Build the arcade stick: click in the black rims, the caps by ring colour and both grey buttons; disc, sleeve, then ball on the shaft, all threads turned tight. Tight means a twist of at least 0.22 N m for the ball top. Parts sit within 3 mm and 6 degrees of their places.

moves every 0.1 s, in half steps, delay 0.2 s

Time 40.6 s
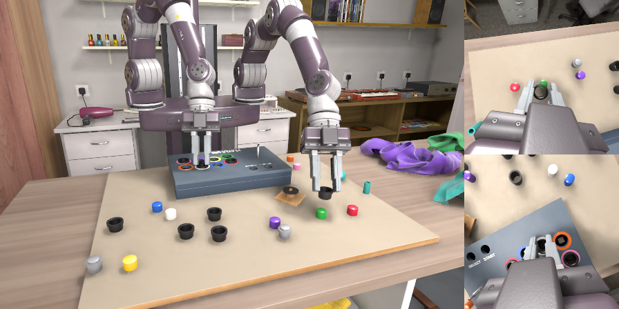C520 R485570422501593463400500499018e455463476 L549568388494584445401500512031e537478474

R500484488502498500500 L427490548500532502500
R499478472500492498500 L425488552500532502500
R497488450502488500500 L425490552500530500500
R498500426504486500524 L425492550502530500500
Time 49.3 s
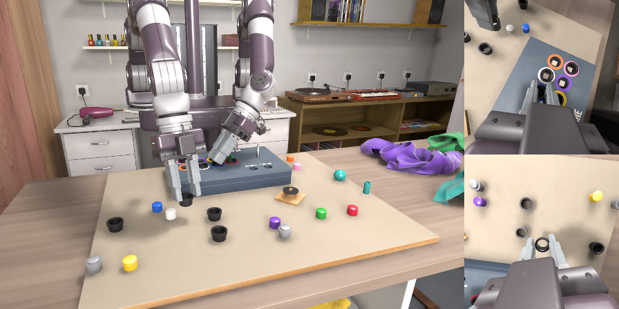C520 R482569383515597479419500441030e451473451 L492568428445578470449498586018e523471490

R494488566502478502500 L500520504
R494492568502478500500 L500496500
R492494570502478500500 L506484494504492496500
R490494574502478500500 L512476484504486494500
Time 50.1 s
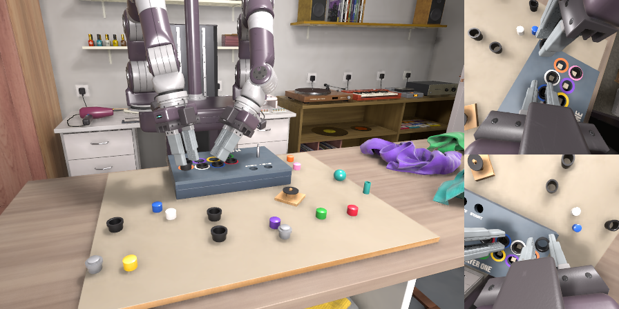C520 R478563414521597486443500418030e445459470 L496565422452581466438496579018e522469489

R495516532500482500500 L526512431508468492500
R496518516500488500500 L516512430508468492500
R498514508500494500500 L504514428508468492500
L492516426508468492500
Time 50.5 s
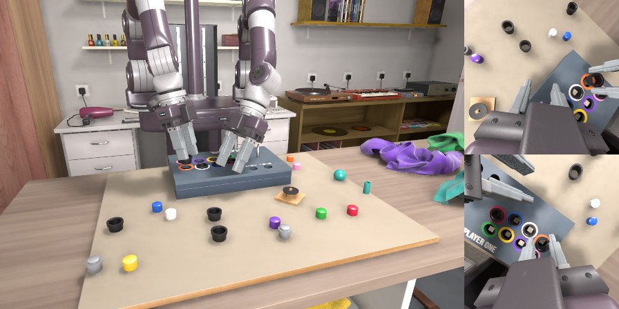C520 R477565423523597489455500410030e444459473 L503567407466586463421495561042e521472478

L480516430506466492500
L472514435506466492500
L470514443508468494500
L475514453508470494500
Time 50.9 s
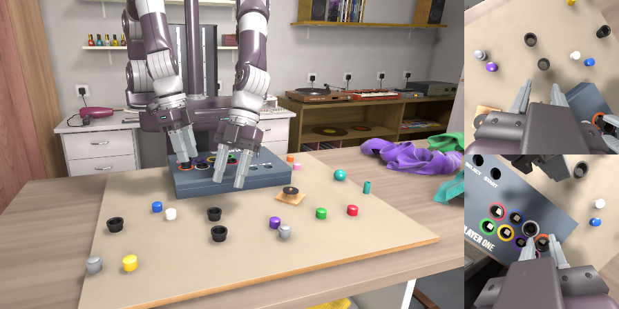C520 R477567423523597489457500410030e444459473 L500570391480590462408497540042e515479468

L481514468506474494500
L488514482504482494500
L494510494502490498500
R500502504500498500500 L498504500
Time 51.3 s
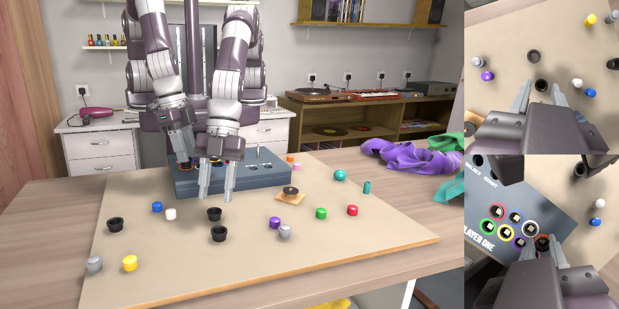C520 R477567423523597489457500410030e444459473 L495572381493593465402500520042e509487462

L500502502
hold
R500502502e507488480 Le502510496
hold
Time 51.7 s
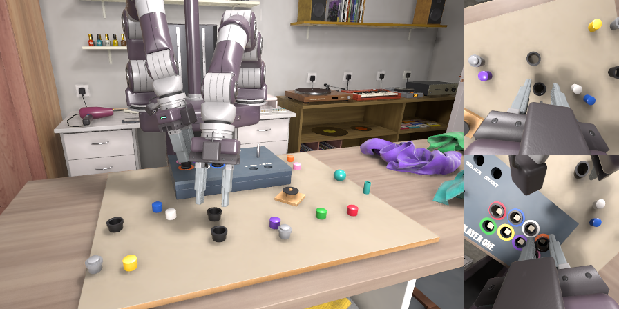C520 R477567423523597490458500409030e444459473 L494573380494594465401500517042e508488461

hold
hold
hold
hold
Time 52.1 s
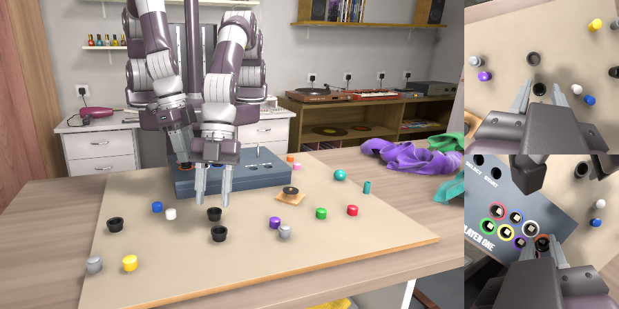C520 R477567423523597490458500409030e445457471 L494573380494594465401500517042e508489461

hold
L500500504
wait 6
R498504504
R496504504
R498506502
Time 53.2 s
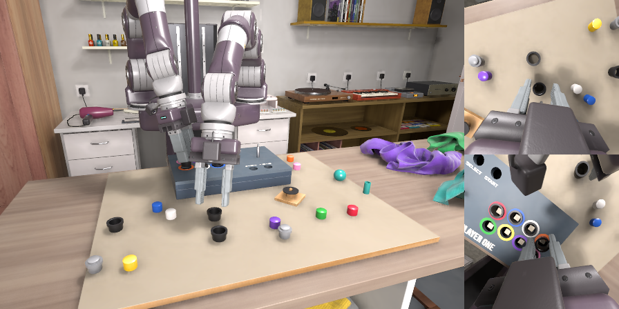C520 R477567423523597490458500409030e445458471 L494573380494594465401500517042e508488462

hold
R500504502
hold
hold
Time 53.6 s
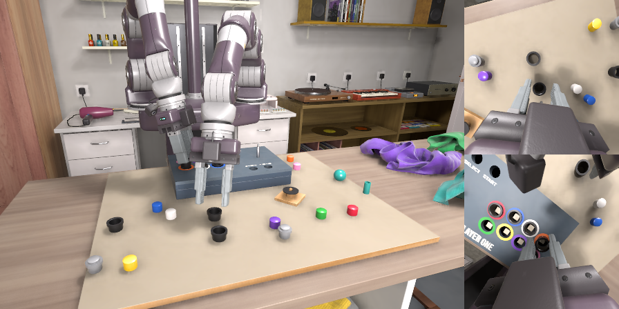C520 R477567423523597490458500409030e445458470 L494573380494594465401500517042e508488462

R500504504 L502514504
L504526504
R500508504 L502526504
R500510504 L500518502
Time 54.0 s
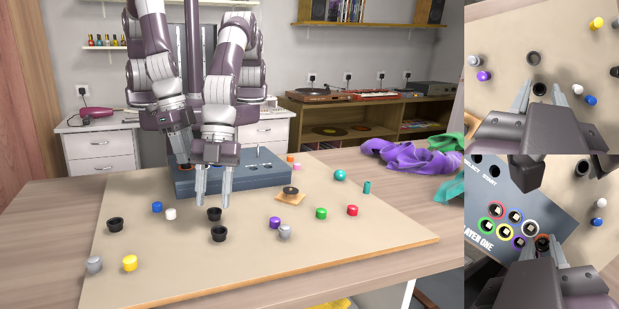C520 R477568423523597490458500409030e445458470 L495576380494594465401500517042e509490461

R500514502 L500508502
R498516502
R498512502
L500502504
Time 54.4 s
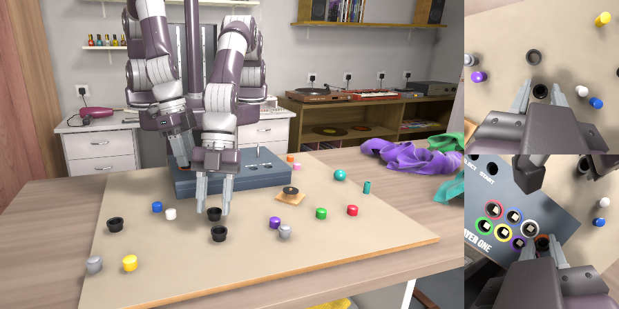C520 R476570424523597490458501409030e446459469 L495578380494593465401500517042e508491460

hold
L500500504500500498460
L500500504500500498460
L500500502500500500467
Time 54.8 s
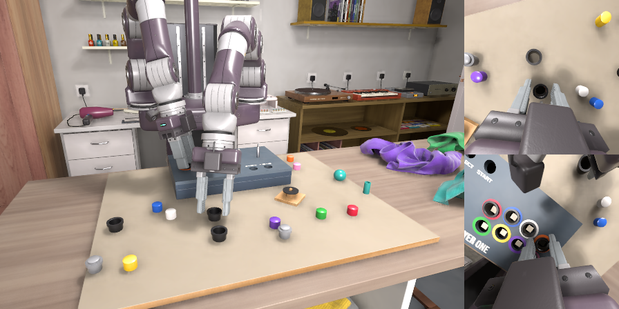C520 R476571423523597490458500409030e446460469 L495578380494594465401500517033e508491460

hold
hold
L500502504
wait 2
R504494502500500500510
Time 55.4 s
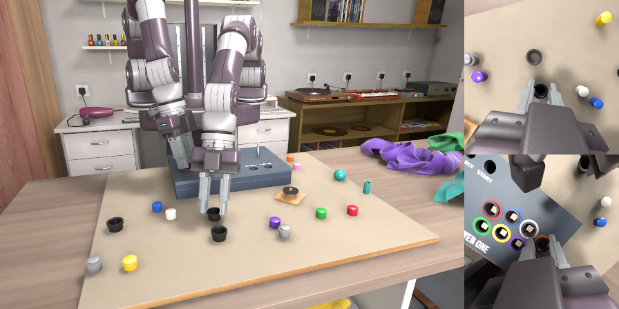C520 R476571423523597490458500409030e446460469 L495578380494594465401500517030e508491460

R508488500500500500504
R506492500
R502498500500500500478
R500504502
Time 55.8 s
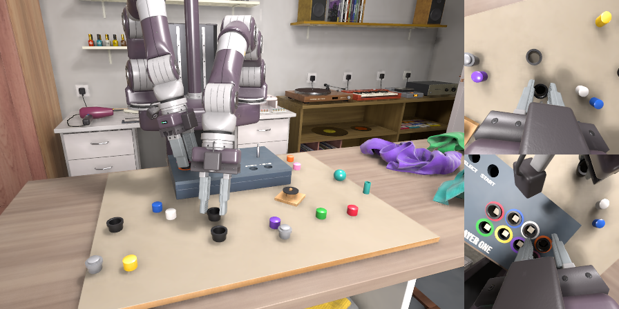C520 R478569423523597490458500409034e446459469 L495578380494594465401500517030e508491460

R500510502
R500522504
R498532506
R496538508
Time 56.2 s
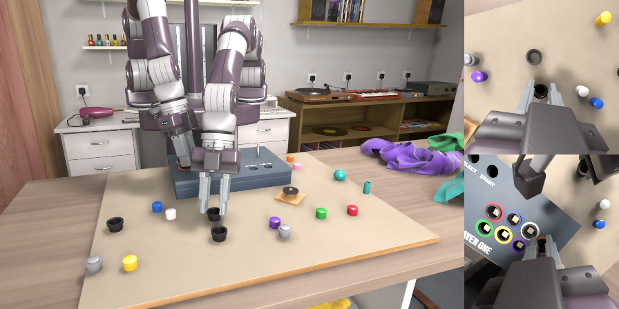C520 R478570423523597489458500409018e446460468 L495578380494594465401500517030e508491460

R496540508
R498520506
R498498502504502502500
R496484498502506500500
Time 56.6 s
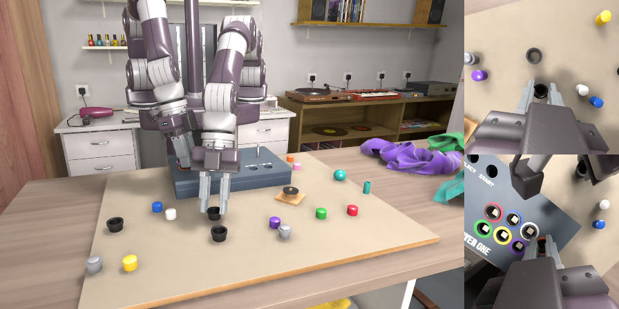C520 R478570423523597489458500409018e446460468 L495578381494594465401500517030e508492460

R492476488500512500500
R483484472502520502500 L500500502498500500500
R475496459502526502524 L500498504
R471502449502528502500 L500488514500496500500
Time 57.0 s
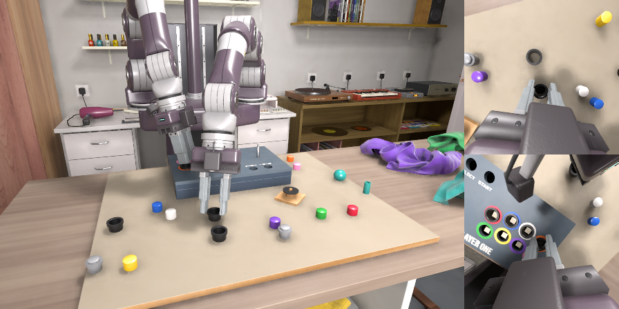C520 R476567419521597489449501414018e445458468 L495578380494593465401500517030e508491460

R467504445502530502500 L501474530500490500500
R467504445502530504500 L503464550500486500500
R467506445502528504500 L506460568500482500500
R467508445502528502500 L508458578500480500500
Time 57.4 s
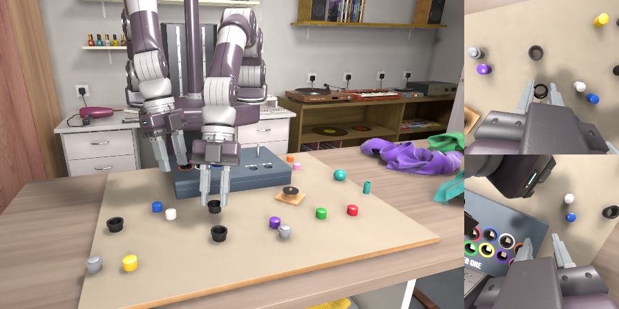C520 R469567407517598487431502427042e444461462 L495573386496593464401500511030e508483465

R466510443502528502500 L508460586502478500500
R466512443500528504500 L508470592502478500500
R467512445500530504500 L509482596502480498500
R469514445502530502500 L509492598502480498500
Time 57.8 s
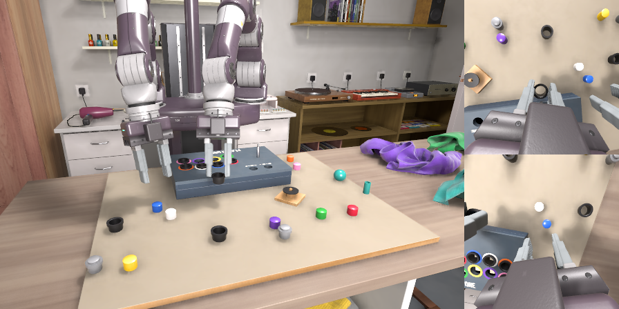C520 R461569394512598486417502444042e442466453 L497565404502593463400500495030e508469478

R469514445502528502500 L509498598502480500500
R467514445502528504500 L509500600502478500500
R469512445500528504500 L509502598502478500500
R473512451500530502500 L508504590502478500500
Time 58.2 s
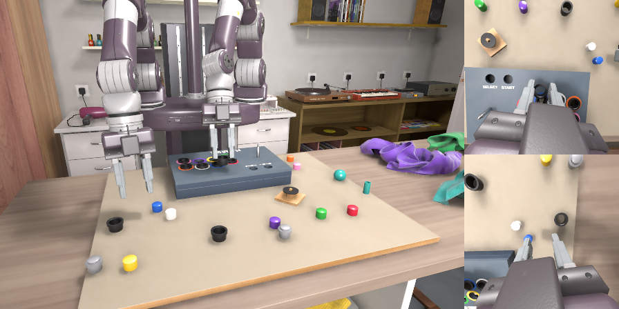C520 R454572381507599487407502463042e440473445 L499563425507593464402500480030e509461493

R477514461500528502500 L506504576502480500500
R483514472500522502500 L505510554502484500500
R492512484500516502500 L505514536502488500500
R496508492500508502500 L501510520
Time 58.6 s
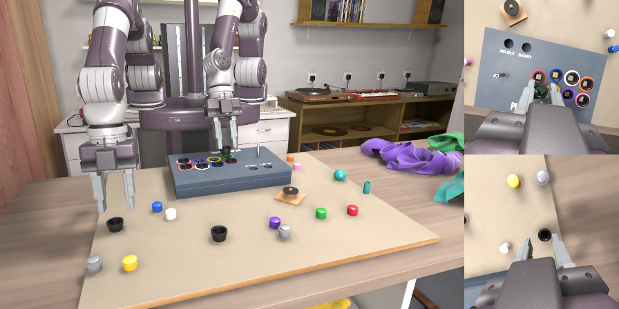C520 R448575372503599487401501483042e439480439 L501564440512593466406500466030e510458503

L500506510
hold
L500504504500498500500
hold
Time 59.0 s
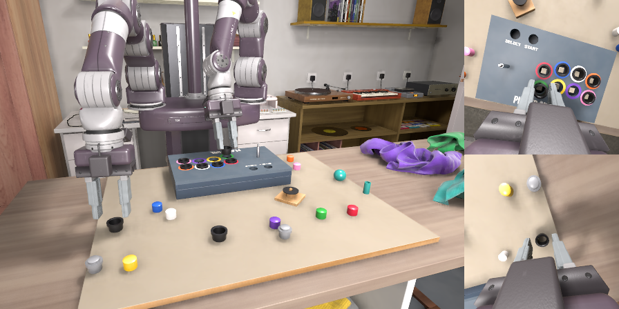C520 R448576371501599487401500487042e439482438 L502565443513593467407500464030e510459504

L500502502
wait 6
L500504502
hold
hold
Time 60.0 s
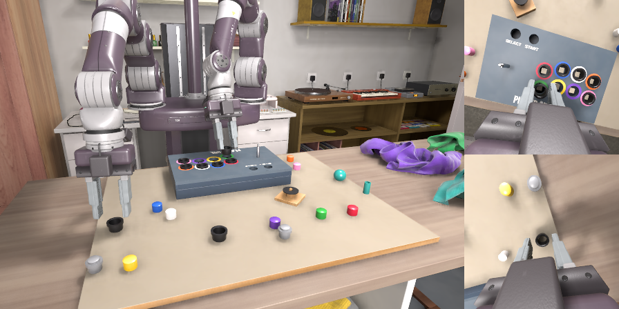C520 R448576371501599487401500486042e439482438 L502565443513593467407500463030e509459504

hold
L500506504
L500508506
L500510504
L500510504
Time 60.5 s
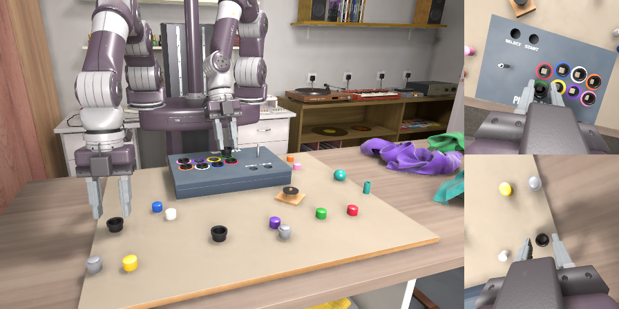C520 R448576371501599487401500486042e439482438 L502566443513593467407500463030e509459503

hold
hold
hold
R500514502 L500504502
